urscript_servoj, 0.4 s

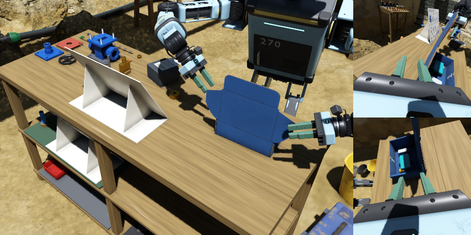R joints 116 51 -87 90 126 -61 -53, 567 -172 183, 8 73 -68, 99 -12 0, 42. L joints 100 38 -70 59 141 -58 -74, 687 177 187, 27 -91 -31, -96 -28 0, 30. Torso joints 422. Base. Camera 1605 219 924, -69 -35 -63, -46 89 1
servoj([2.0193, 0.8897, -1.5255, 1.5694, 2.2020, -1.0669, -0.9214]) # right
rq_move(159) # right
servoj([1.7509, 0.6706, -1.2234, 1.0350, 2.4623, -1.0198, -1.2973]) # left
rq_move(184) # left
set_torso([0.422])
set_base([0.000, 0.000, 0.0000])

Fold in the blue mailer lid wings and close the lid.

servoj([1.9315, 0.7397, -1.4313, 1.3623, 2.3273, -1.0223, -1.0553]) # right
servoj([1.7512, 0.6607, -1.2236, 1.0258, 2.4625, -1.0218, -1.2989]) # left
set_base([0.000, 0.000, 0.0001])
